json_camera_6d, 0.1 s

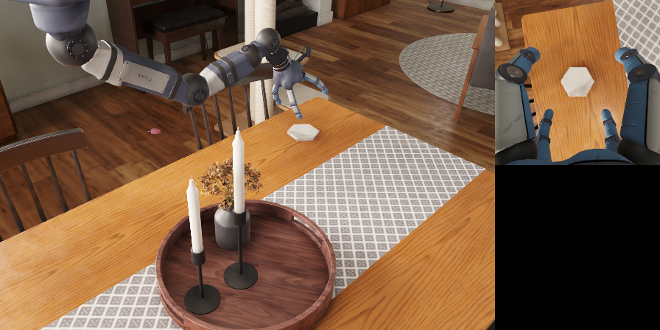R 174 -226 1499, 45 53 72, -12 84 -53, 144, tips 0 -80 147, 80 0 147, 0 80 147, -80 0 147. Base. Camera 1576, 0 -82 -57
{"arm": {"position": [0.174, -0.226, 1.499], "rotation": [0.882, -0.153, -0.446, -0.125, 0.836, -0.534], "gripper": 0.144, "thumb": [0.000, -0.080, 0.147], "index": [0.080, 0.000, 0.147], "middle": [0.000, 0.080, 0.147], "ring": [-0.080, 0.000, 0.147]}, "base": [0.000, 0.000, 0.000]}

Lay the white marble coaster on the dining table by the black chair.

{"done": true}
